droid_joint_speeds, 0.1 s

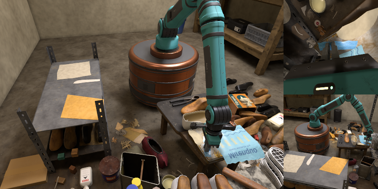R joints 6 53 92 0 35 -81, 911 -87 41, 0 0 -100, -96 26 0, 7. Camera 1382 -528 777, -78 19 -59, 24 97 0

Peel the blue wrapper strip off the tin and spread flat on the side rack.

[0.00, 0.01, -0.02, 0.01, 0.01, -0.01, 0.98]
